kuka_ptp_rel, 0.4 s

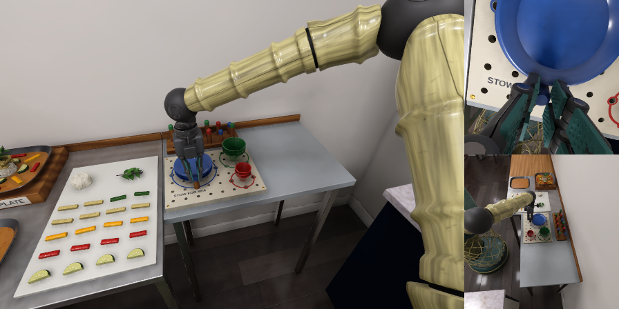R joints 123 15 58 105 -59 -66 63, 643 78 64, -6 -4 -100, 18 -98 3, 16. Torso joints 565. Base. Head -4 39. Camera 136 -6 547, 77 -5 -63, -7 -100 0

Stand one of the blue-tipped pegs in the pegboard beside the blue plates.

PTP_REL {A1 -0.02, A2 -0.24, A3 -0.10, A4 -0.20, A5 0.06, A6 -0.26, A7 0.01}
GRIP(26.8)
